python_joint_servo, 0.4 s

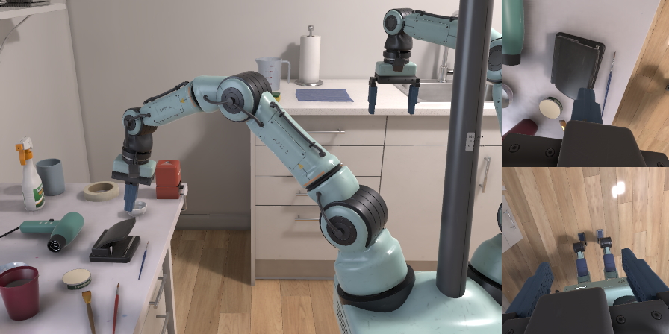R joints -41 28 -3 61 -20 96 36, 364 6 341, 0 0 -100, 0 -100 0, 94. L joints 54 21 -7 72 -7 55 -58, 191 684 136, -1 20 -98, 0 -98 -20, 0. Torso joints 267. Camera -919 354 670, 93 2 -36, 2 -100 0
right.servo_j([-0.714, 0.487, -0.048, 1.070, -0.351, 1.672, 0.623])
right.gripper.move(0.094)
left.servo_j([0.941, 0.368, -0.115, 1.252, -0.121, 0.968, -1.005])
left.gripper.move(0.000)
torso.move(0.267)

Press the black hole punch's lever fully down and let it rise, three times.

right.servo_j([-0.714, 0.488, -0.048, 1.069, -0.351, 1.673, 0.623])
left.servo_j([0.951, 0.408, -0.114, 1.207, -0.113, 0.969, -1.013])
